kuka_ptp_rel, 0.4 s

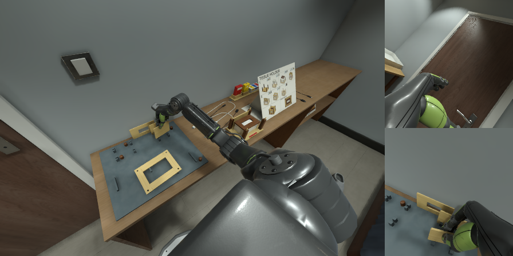R joints 35 30 -16 85 41 -71 24, 600 -254 118, 3 34 -94, 100 -9 0, 0, tips 14 37 124, 23 50 125, 6 54 125, -10 40 60, -21 39 54. L joints -48 11 74 143 108 -25 32, 255 437 388, 90 -44 0, -42 -85 -33, 96, tips 15 12 123, 21 -106 124, 4 -106 125, -13 -107 122, -28 -104 102. Torso joints 421. Base. Head -40 45. Camera 82 -52 633, 54 -45 -71, -64 -77 0

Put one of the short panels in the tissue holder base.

R: PTP_REL {A1 -0.32, A2 1.36, A3 1.18, A4 2.17, A5 0.02, A6 -1.92, A7 2.01}
R: SET_middle({middle_x -0.2, middle_y -1.0, middle_z -0.1})
R: SET_ring({ring_x 0.1, ring_y 0.8, ring_z -1.2})
R: SET_little({little_x -0.8, little_y 1.1, little_z -3.0})
L: PTP_REL {A1 0.01, A2 -0.05, A3 0.04, A4 0.02, A5 0.06, A6 -0.04, A7 -0.04}
